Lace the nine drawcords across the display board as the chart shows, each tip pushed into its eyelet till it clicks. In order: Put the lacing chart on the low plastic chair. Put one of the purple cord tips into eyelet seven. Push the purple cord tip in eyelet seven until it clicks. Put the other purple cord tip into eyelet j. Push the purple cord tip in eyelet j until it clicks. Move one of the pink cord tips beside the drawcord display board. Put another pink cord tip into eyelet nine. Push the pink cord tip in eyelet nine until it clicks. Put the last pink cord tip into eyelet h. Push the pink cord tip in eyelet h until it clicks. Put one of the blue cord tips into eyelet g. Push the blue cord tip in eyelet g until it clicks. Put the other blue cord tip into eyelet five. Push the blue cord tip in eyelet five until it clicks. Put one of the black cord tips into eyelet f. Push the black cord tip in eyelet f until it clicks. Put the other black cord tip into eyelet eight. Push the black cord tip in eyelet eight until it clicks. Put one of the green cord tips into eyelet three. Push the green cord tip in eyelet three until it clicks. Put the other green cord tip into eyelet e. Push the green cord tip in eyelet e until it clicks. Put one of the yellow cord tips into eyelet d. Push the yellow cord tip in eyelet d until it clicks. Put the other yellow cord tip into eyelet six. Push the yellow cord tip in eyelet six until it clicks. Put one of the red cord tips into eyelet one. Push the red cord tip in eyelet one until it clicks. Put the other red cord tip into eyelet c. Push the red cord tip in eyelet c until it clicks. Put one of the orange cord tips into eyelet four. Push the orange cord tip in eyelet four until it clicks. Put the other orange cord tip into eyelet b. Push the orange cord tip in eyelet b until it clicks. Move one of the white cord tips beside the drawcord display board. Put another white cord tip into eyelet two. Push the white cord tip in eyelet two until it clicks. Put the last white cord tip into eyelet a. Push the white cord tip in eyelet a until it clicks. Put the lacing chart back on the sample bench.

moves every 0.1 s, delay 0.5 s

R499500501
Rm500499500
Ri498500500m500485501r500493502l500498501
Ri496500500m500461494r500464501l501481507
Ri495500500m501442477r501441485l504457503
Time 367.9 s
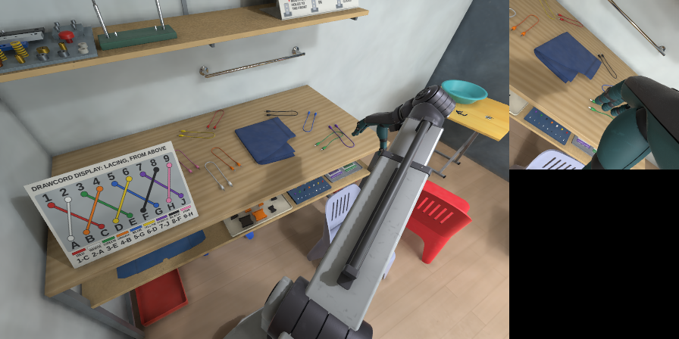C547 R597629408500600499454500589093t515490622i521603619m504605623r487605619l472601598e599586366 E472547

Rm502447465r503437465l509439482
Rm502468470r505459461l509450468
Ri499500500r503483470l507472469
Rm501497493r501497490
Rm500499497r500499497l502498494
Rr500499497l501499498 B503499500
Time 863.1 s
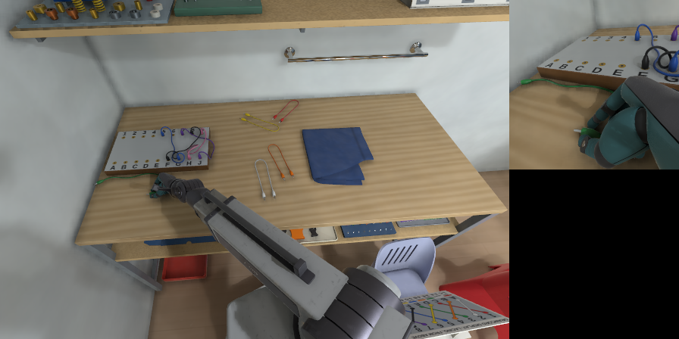C553 R406692364430569481477503597000t517536622i516563622m507536586r491532578l482532570e467651331 E495553

hold
Rm500498496r500499496l502499496
Rm500498496r500499496l502500496
Rm500498496r500499496l502500496
Rm500499496r500499496l501499496
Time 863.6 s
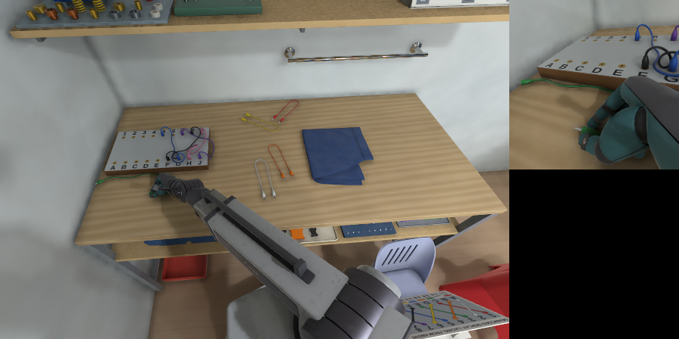C553 R406692365430569481477503597000t518539622i516561622m507536585r491531577l482532569e467651331 E495553

Rt498508497m500499496r500499496l500499497
Rm500499496r500499496l500500497
Rm500499496r500499496
R501499501m500499496r500499496
hold
R500499501t499507498i500494499m500500497r500500497
R500498501t499505499i500496500m500501500r500501498l500500502
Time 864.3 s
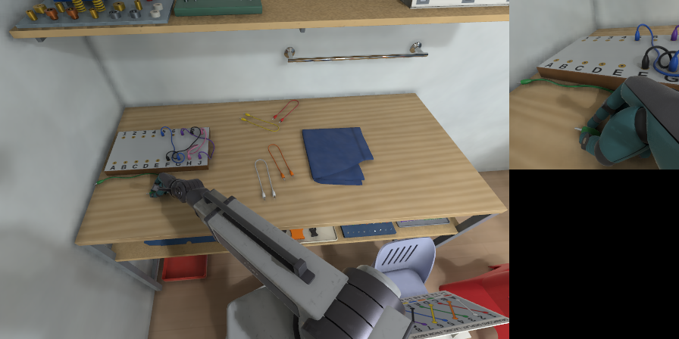C553 R406692364430569481477503597000t518539622i516561622m507533577r492529570l483530560e467651331 E495553

R501497501m500501502r500501500l500500503
R501495501m500501504r500501501
R501490501l501500503
R500484501
R496476501500502500500
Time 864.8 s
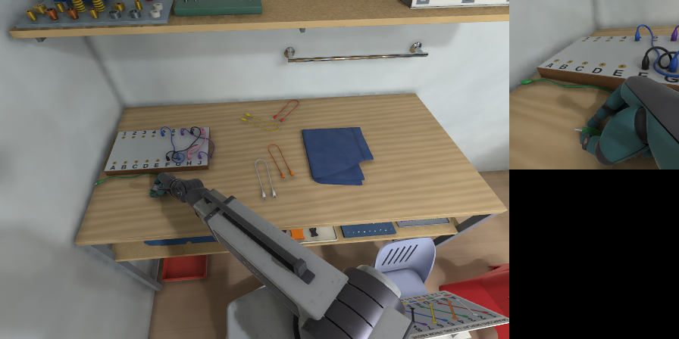C553 R406691364430569481477503597000t516539622i516562622m507533573r492529567l483531559e467650331 E495553

R492470502501503500500m500500502r499500500l500501502
R487462502502504501500
R482457503503506501500
R478455504504507501500
R477456504504508501500
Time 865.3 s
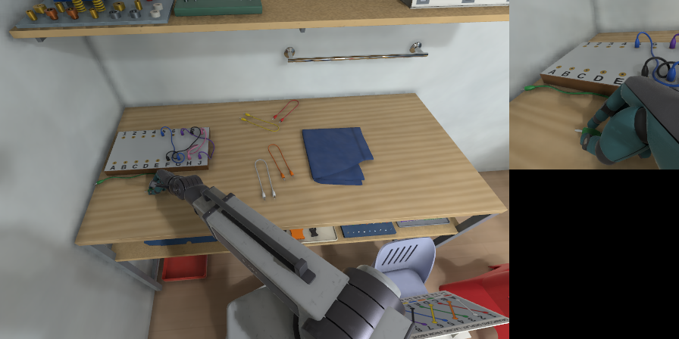C552 R405680368430569483479503598000t516539623i516562622m507533577r492530569l483531562e466640334 E495553

R476456504504508501500t501506497l501500501
R475456505504508501500t501507497i501495499m500500499r500500498l501500500
R475457505504508501500t501509497i501493499r500500497l501500499
R476457504504508501500t500509497i501492498m500500497r500500496l501500498
R477456504504508501500r500499496
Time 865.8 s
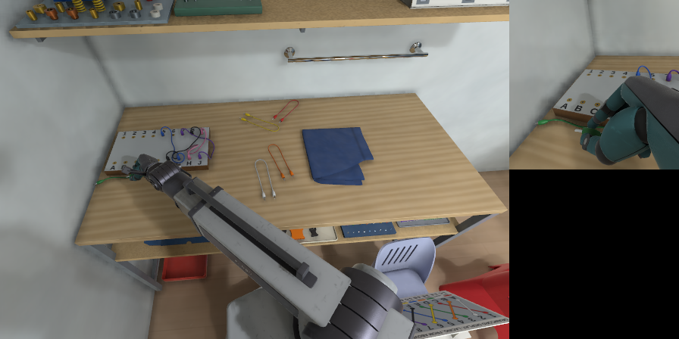C553 R394661366429570495490497599000t516539623i516562622m507533577r491530570l482531563e456627327 E495553

R478456504504508500500m500499497r500500496l501500499
R479455504504507500500l501500499
R480454504503507500500
R483454504503507500500
R485453503503506500500t501507497i501493498
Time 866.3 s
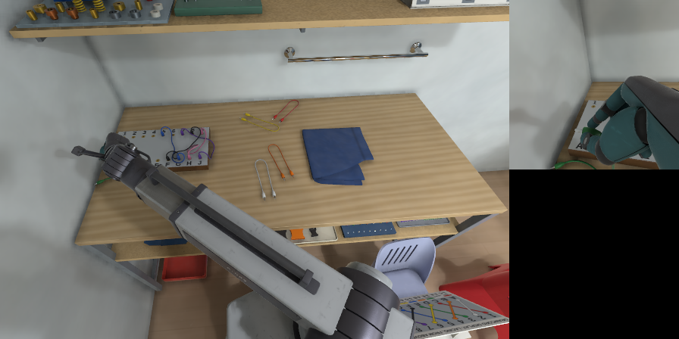C552 R381632373429569511506489599000t516540622i516562622m507534575r492530568l483531560e439605327 E495553

R489451503503505500500i501494499l501500501
R493450502503505500500t501506498i501495499m500500501r499500500l501500502
R495450501502504500500i501494499m500500502r500500501l501500503
R496452500502503500500t500507498i501492499
R494461499t500507498i501494499
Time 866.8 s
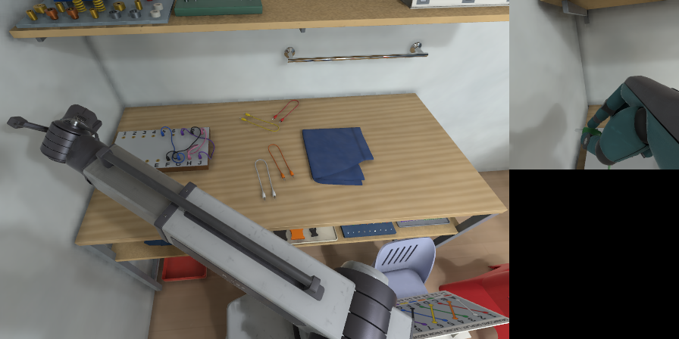C553 R370611371432569525518483597000t516540622i516562622m507533574r492530566l483531559e424589320 E495553

R491471497501501500500t500507498i500496499m500501502
R490485497r499500500l501500502
R490494498m500501502r499500501
R493499499t500506497m500500502
R495500499
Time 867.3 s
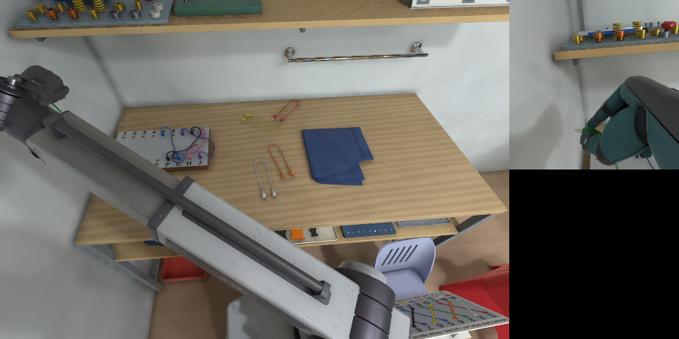C553 R366585371434568532524480595000t516539622i516561622m507533575r492530568l483531561e417567319 E495553

R494500498500500501500
R491500498
R491499498
R493499499
R497500500
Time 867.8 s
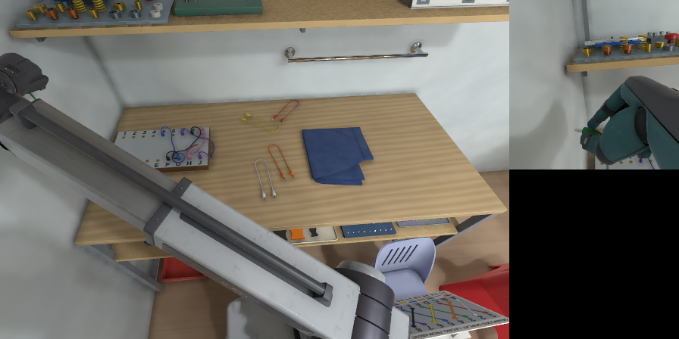C553 R361581369434568532525479595000t516539622i516561622m507533577r492530570l483530562e412564317 E495553

hold
hold
hold
hold
hold
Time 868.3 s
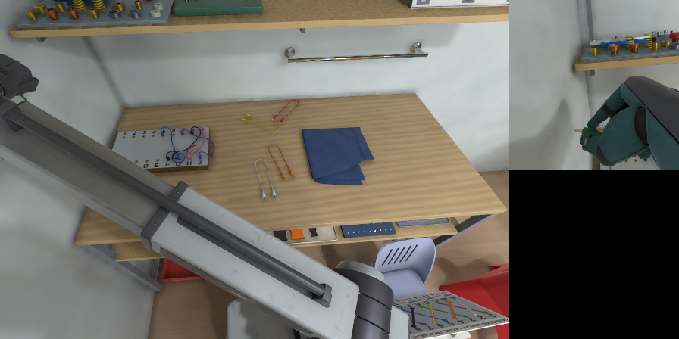C553 R357581367434568532525479595000t516539622i516561622m507533577r492530570l483530562e408564316 E495553

R502499502
hold
hold
hold
hold
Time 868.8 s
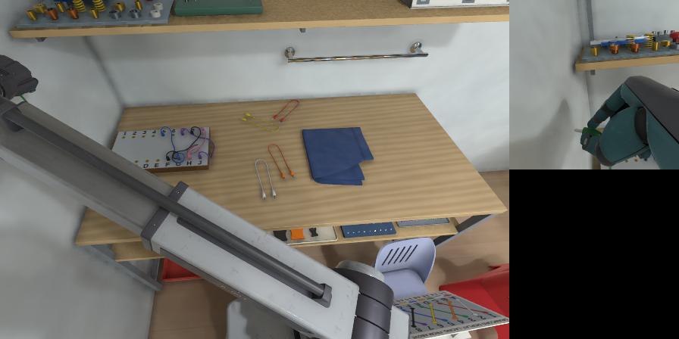C553 R357582367434567532525479595000t516539622i516561622m507533577r492530570l483530562e408564316 E495553

R501506501
R501513501
R502522502
R503529503
R509536504
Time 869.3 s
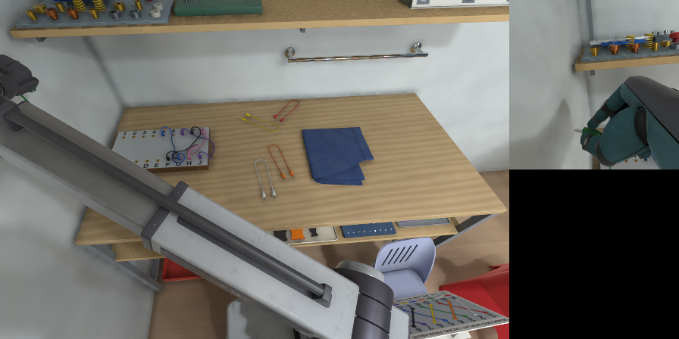C553 R357581367434568532525479595000t516539622i516561622m507533577r492530570l483530562e408564316 E495553

R516541506
R527537509
R536531512
R543525514
R545520514t501507498i501495499r500500499
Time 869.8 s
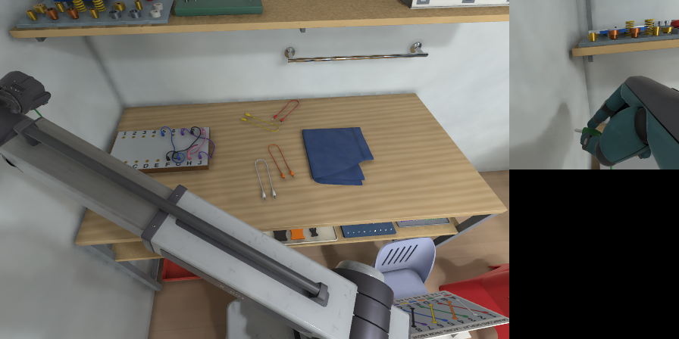C553 R360597368434567533525479595000t516539622i516561622m507533577r492530570l483530562e410576316 E495553

R545520515499501499500t501508498i501494499r500500498
R544521515t501508497m500500499r500500497l501501500
R543523515t501509497i501492498m500500497r500500496l501501499
R542525514l501500498
R542526514m500499497r500500496
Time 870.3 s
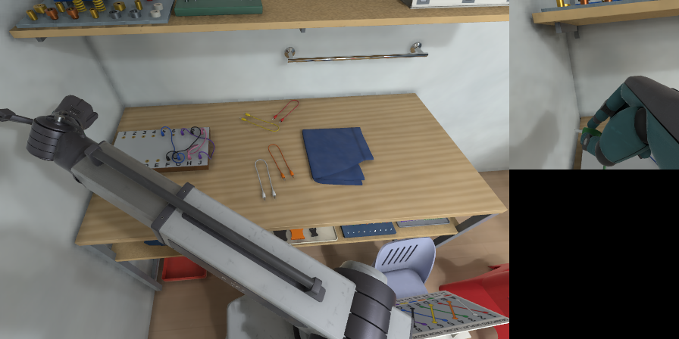C553 R380613375433567532525479595000t516539622i516562622m507533577r492530570l483530562e429591320 E495553

R541527514m500499498
R541527514
R540529513
R539530513499500500500
R538531513
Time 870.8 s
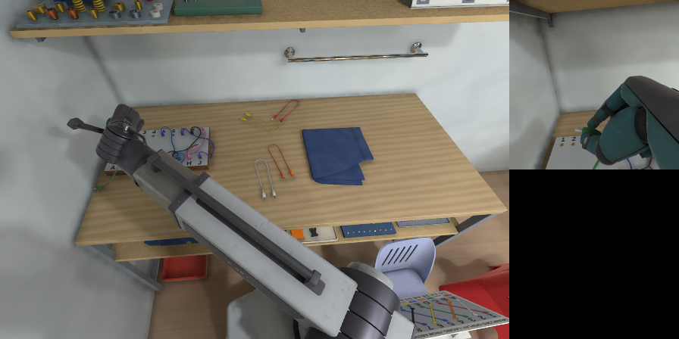C552 R404622386434568533526479594000t516540622i516562622m507533574r492530567l483531560e451598328 E495553

R533535511
R523539509
R500539504
R478537500
R465534498
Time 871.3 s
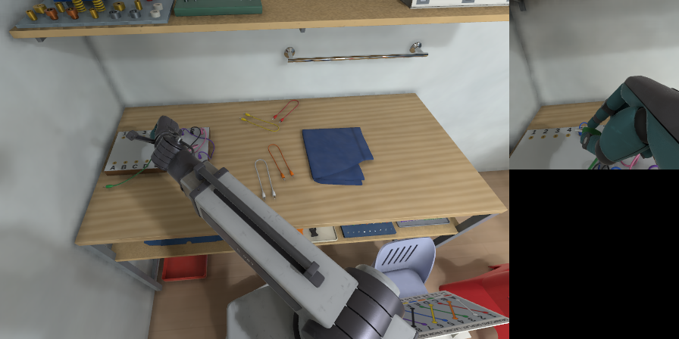C553 R424643389434568532525480595000t516540622i516562622m507533574r492530566l483530559e470616329 E495553

R462530497
R466530497499500500500
R472530498
R482528499
R491525500t500507497i501493498m500500499
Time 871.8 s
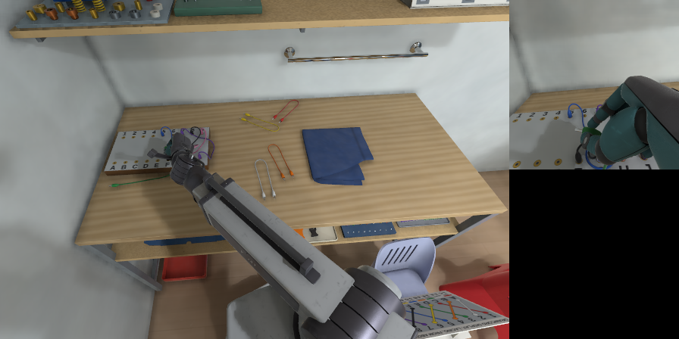C552 R419657393434568532525480595000t516540622i516562622m507533574r492530566l483530559e466628334 E495553

R497518500t500506498i501494499m501500500
R500511501t500505498i501495499m500500502r499500500l501501502
R502505501m500500503r499500502l501501503
R502502501m500501503l501501504
Rm500501503
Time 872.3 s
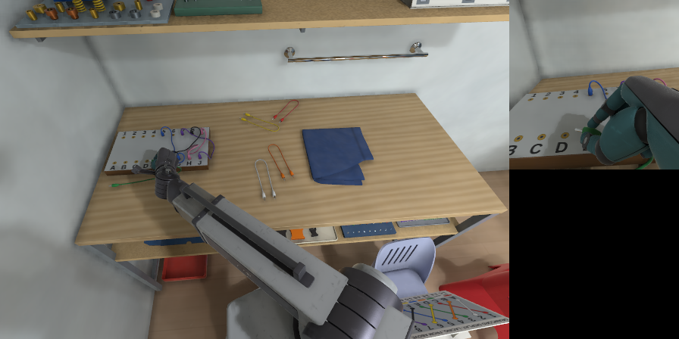C552 R406674392434568532525480595000t516540622i516562622m507533574r492530566l483530559e454641334 E495553

hold
hold
R501504501
R501508502499501500500
R501508502
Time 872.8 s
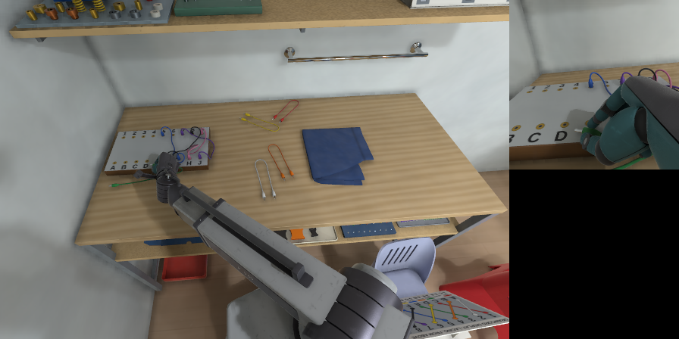C552 R406677392434568532525481595000t516539622i516561622m507534577r492530570l483531562e453644334 E495553

R501506502
R501505502
R501506502i500496499m500500501r500499500
hold
Rt498505498m500500501l500500502
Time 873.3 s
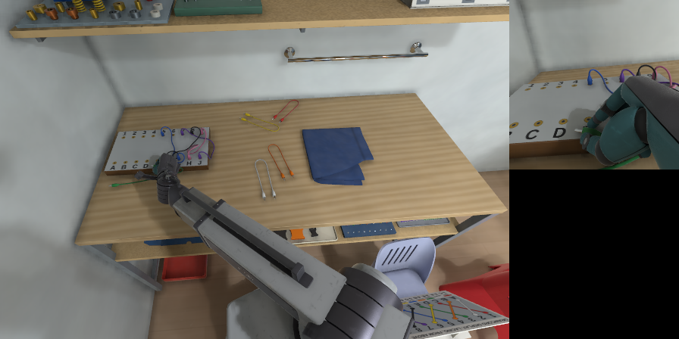C552 R406680392434568532526481595000t516539622i516561622m507534577r492530570l483531562e453645335 E495553

Rm500500501r500501500
hold
Rt498506498i501493499m500500501l501500502
Rt499511496i502489497m500500499r500500498l501500500
R501500501t499513495i502487497m500499496r500499496l501500497
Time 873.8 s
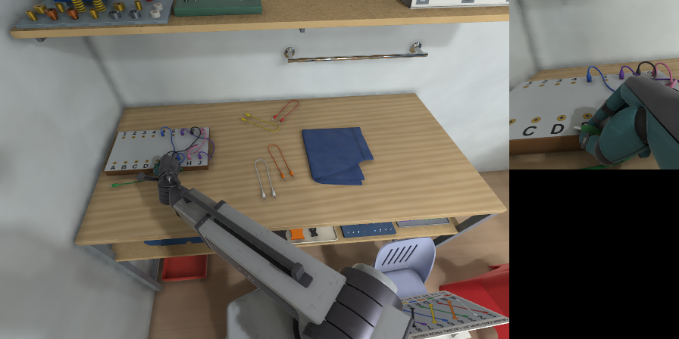C553 R405685389434568532526481595000t518539622i516562622m507534578r492529571l483531563e453651332 E495553

R501498501l501500496
R500496501i502487497m500499496r500499496l501500496
R501491501t499509497i501491498m500499496r500499496l501500497
R501485501500499500500t499506498i500494499m500500498r500500497l501500499
R499479504499498498500m500500501l501500501
R498475506498496496500r499501500l501500503
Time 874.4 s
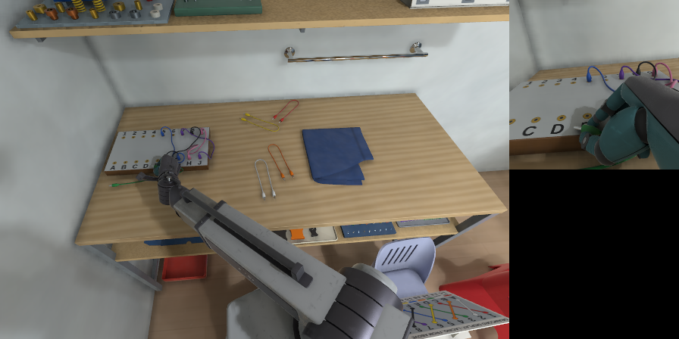C553 R405685389434568532526481595000t517540622i516562622m507533576r492530570l483531562e453651332 E495553

R496477509498493493500m500501503r499501501
R495481512498491491500t501508497i501494499
R494487513497490490500i501495499l500501502
R494491513498489490500m500500501
R493492513499488489500
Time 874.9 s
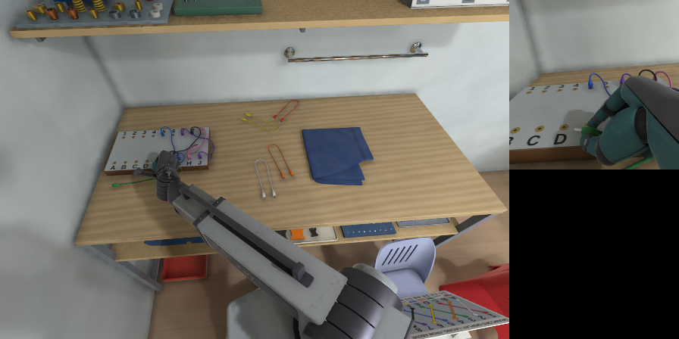C552 R405673393435570530524482595000t515538622i516561622m507533573r492529566l483531559e453638337 E495553

R493494513499489489500
R493495512499489489500
R493496512500489489500
R493496513500489489500
R494497513501489488500
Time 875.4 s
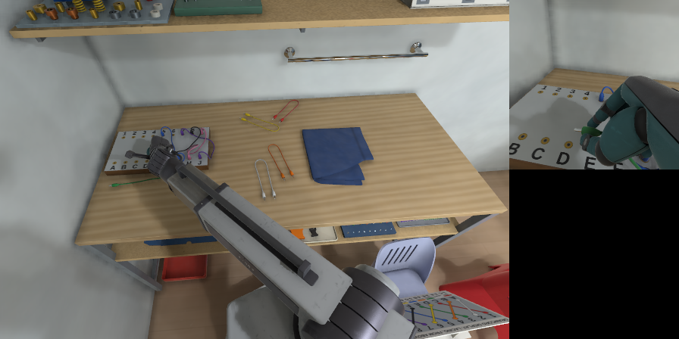C552 R402665399445582515503483599000t516538622i516561622m507533576r492530568l482531561e450627348 E495553

R493497512502489489500
R493497512502489489500
R493497512502488489500
R493498512503488489500
R493498511504489489500
